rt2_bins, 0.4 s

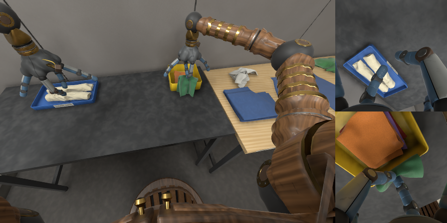R 755 -251 119, -7 1 -100, -100 -4 7, 0, tips 0 1 172, 139 0 161, -1 18 182, -140 0 161. L 620 388 223, -1 0 -100, -98 -17 1, 30, tips 0 25 179, 146 0 157, 0 -25 179, -146 0 158. Base. Head -10 54. Camera 109 -12 649, 58 -10 -81, -17 -99 0

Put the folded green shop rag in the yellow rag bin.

0 146 127 121 129 133 128 255 128 128 128 128 128 128 128 128 128 128 128 128 128 128 128 128 128 128 216 128 128 128 128 128 128 128 128 128 128 128 128 128 128 128 128 128
